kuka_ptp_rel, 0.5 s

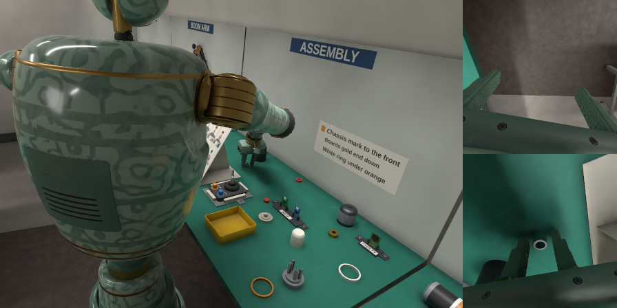R joints 71 23 -88 50 98 -68 12, 610 -212 19, 17 12 -98, -57 82 0, 33. L joints 71 77 -74 112 114 -103 92, 401 400 180, 0 1 -100, -42 91 1, 110. Torso joints 371. Base. Camera -535 -384 623, 88 19 -44, 25 -97 8

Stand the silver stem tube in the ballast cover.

R: PTP_REL {A1 1.34, A2 2.17, A3 -0.02, A4 4.17, A5 0.26, A6 -1.92, A7 2.69}
R: GRIP(13.0)
L: PTP_REL {A1 0.01, A2 0.05, A3 0.00, A4 0.11, A5 0.00, A6 -0.01, A7 0.07}
